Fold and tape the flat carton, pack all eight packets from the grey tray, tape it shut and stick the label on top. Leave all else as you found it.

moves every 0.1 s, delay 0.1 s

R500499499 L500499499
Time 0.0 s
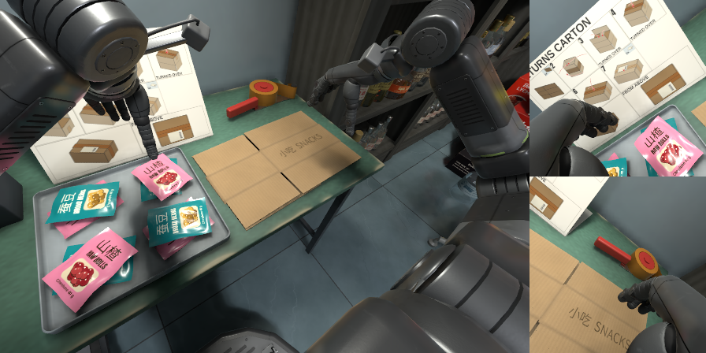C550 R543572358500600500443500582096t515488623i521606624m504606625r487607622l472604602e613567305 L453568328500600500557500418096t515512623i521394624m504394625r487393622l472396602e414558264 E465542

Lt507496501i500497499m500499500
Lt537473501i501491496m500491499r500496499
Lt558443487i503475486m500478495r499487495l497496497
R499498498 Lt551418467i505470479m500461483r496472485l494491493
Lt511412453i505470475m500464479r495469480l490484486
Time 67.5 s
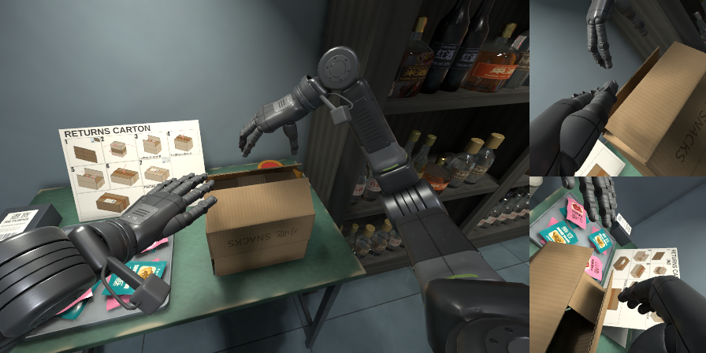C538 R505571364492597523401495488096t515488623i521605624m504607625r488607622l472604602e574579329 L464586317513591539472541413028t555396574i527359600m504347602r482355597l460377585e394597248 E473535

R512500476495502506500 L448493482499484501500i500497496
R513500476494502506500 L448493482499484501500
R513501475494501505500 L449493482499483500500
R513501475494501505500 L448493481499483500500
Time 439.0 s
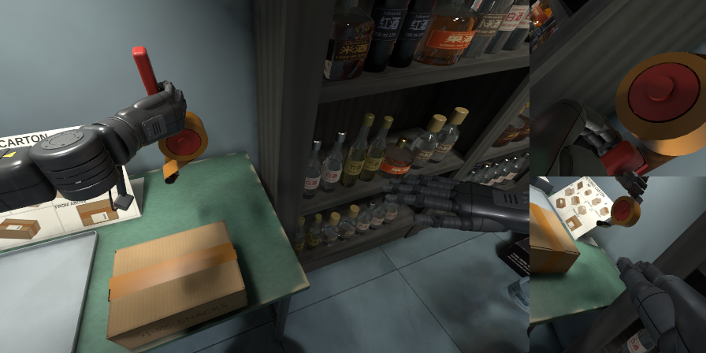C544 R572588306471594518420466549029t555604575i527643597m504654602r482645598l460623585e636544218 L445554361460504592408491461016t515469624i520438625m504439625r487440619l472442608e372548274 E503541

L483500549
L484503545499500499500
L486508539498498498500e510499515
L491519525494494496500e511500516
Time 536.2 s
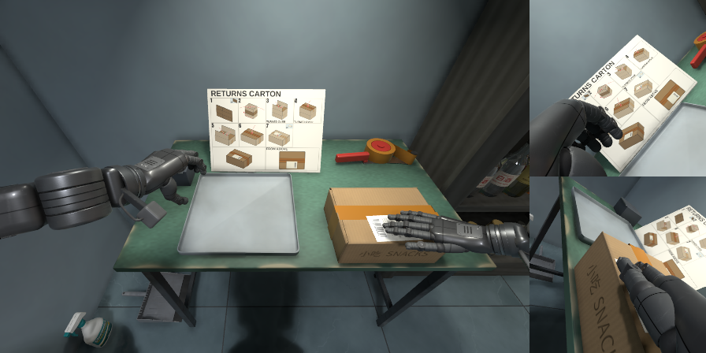C544 R594631319478597513416475548025t555604575i527643597m506645610r483645598l460623585e637564234 L459591339518591537461542418059t515490624i521416625m503416625r488416622l473413609e369551267 E503541

R495518500m499504497
R498518499m499503498
Ri500501499m500499501r500501499
R499509499m500498503r500499501
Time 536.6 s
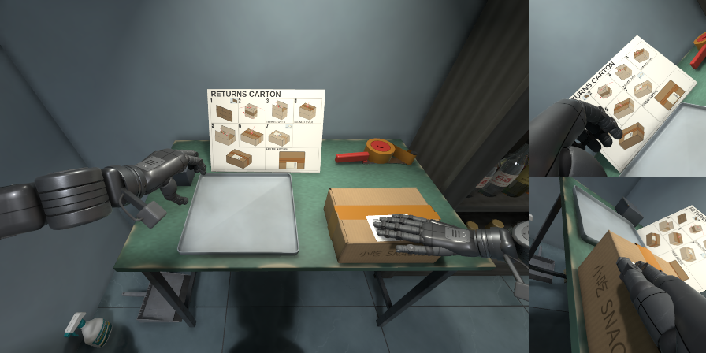C544 R591636320477596514416473547032t555604575i527645595m505656599r483646596l460623585e636567235 L459591339518591538461542418059t515490624i521416625m503416625r488416622l473413609e369551267 E503541

Ri500499501m500497504r500497503
Ri500498502m500496505
Rm500495506
R500505499i500496504m500494507r500496504
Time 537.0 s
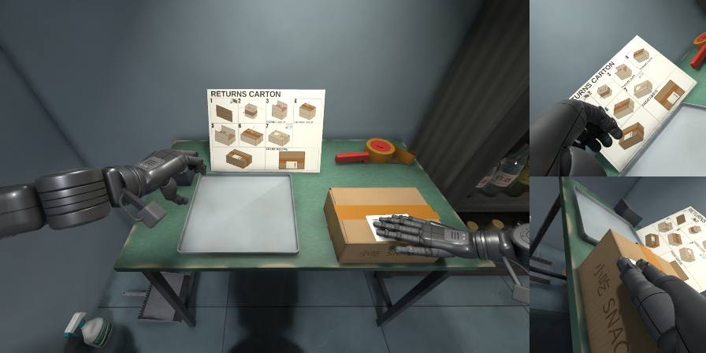C544 R591637320476596515417472547033t555604575i527647593m505658597r482647594l460623585e636567235 L459591339518591537461542418059t515490624i521416625m503416625r488416622l473413609e369551267 E503541

Ri500495505
Rm500492509r500496504
Ri500494507m500491509
Ri500495506m500491510r500498503
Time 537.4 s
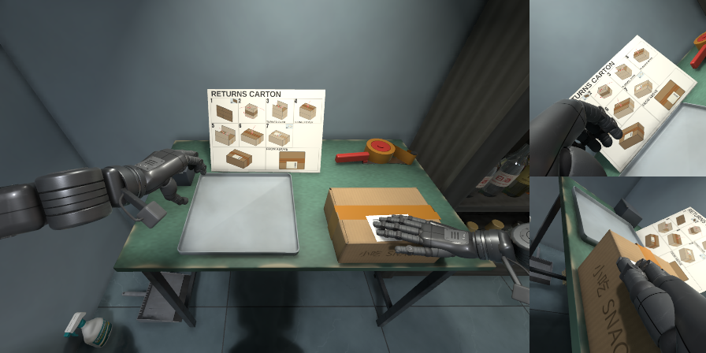C544 R591636320476596515417472547032t555604575i527645594m505657598r482646595l460623585e636567235 L459591339518591538461542418059t515490624i521416625m503416625r488416622l473413609e369551267 E503541

Ri500495506m500492509
Ri500496505r500497504
Ri500495506m500491509r500496506
Rm500491510r500495506
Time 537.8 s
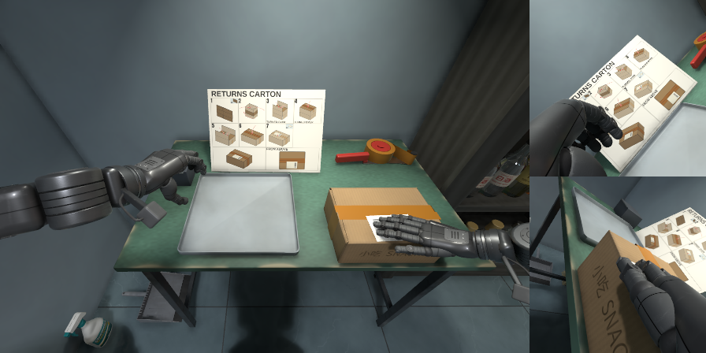C544 R591636320476596515417472547031t555604575i527645595m504656599r482646596l460623585e636567235 L459591339518591538461542418059t515490624i521416625m503416625r488416622l473413609e369551267 E503541

Ri500495506r500495506
Ri500495506m500491510r500494506
R502497498i500495506m500491510r500495505
R502484498m500490511r500496504
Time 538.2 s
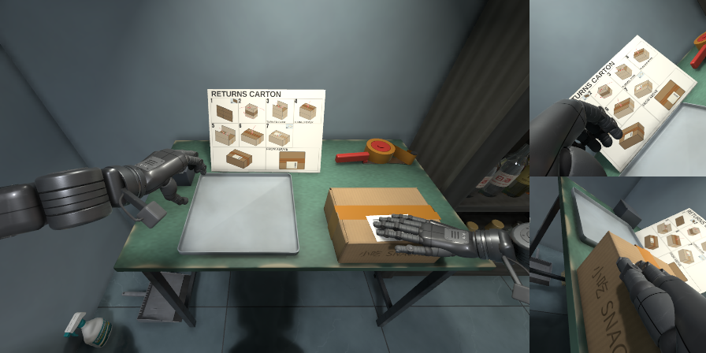C544 R591636320476596515417471547030t555604575i527644597m504655600r482645598l460623585e636567235 L459591339518591538461542418059t515490624i521416625m503416625r488416622l473413609e369551267 E503541

R508472499r500497503
R516466500i500501499r500502498
R527464499i500503496m500504496r500503497
R536465498i500504496m500507493r500503497
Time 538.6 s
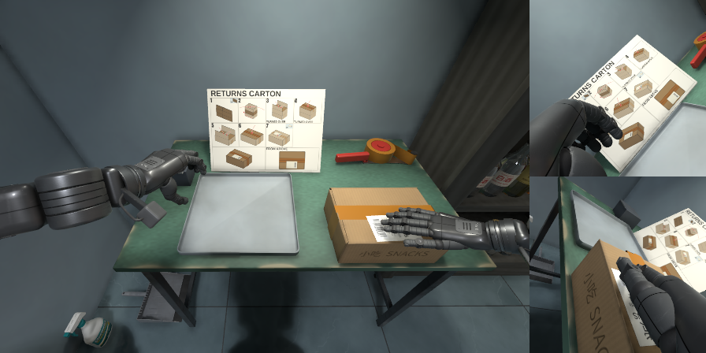C544 R594627319478597513416475548023t555604575i527639601m504645610r482641601l460623585e637562233 L459591339518591537461542418059t515490624i521416625m503416625r488416622l473413609e369551267 E503541

R543469496i500503497m500507492r500502498
R545474493
R547481488500501501500m500502498
R548486484
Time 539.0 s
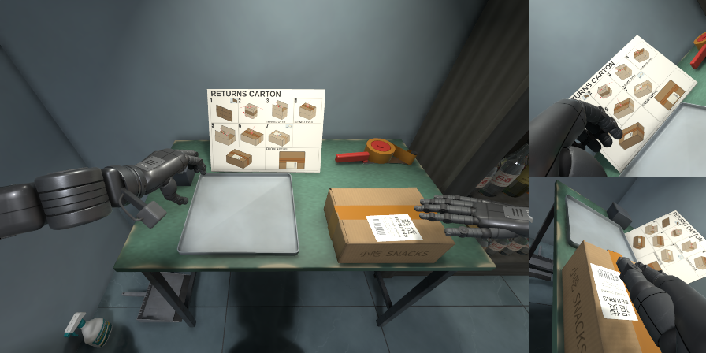C544 R610614318479597513416475548029t555604575i527644597m504652603r482645598l460623585e637556229 L459591339518591537461542418059t515490624i521416625m503416625r488416622l473413609e369551267 E503541

R550488481500502501500
R550488481
R549489481500501501500
R547490481500501501500
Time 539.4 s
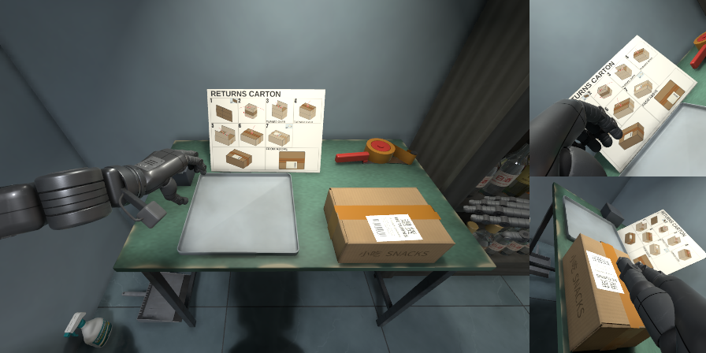C544 R630609311477596514417473549030t555604575i527644597m504654602r482645598l460623585e637552226 L459591339518591537461542418059t515490624i521416625m503416625r488416622l473413609e369551267 E503541

R533493487 L499500501
R514497495500501500500
hold
hold
